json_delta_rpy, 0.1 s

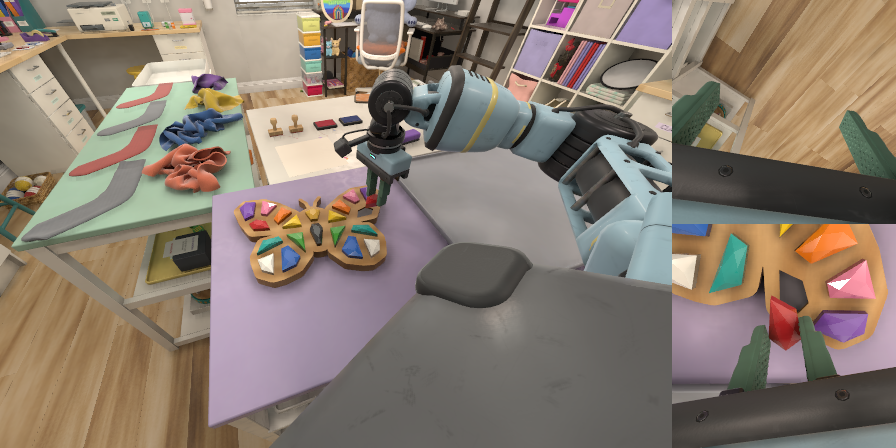R 457 -419 72, 0 0 -100, 98 -21 0, 28. L 414 336 286, 0 0 -100, 0 100 0, 110. Base. Head -43 46. Camera 198 -55 431, 51 -47 -72, -68 -73 0

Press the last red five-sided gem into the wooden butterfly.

{"right": {"position": {"x": 4.2, "y": 3.5, "z": -4.3}, "rotation": {"roll": 0.1, "pitch": -0.1, "yaw": 1.6}, "grip": 0.18}}
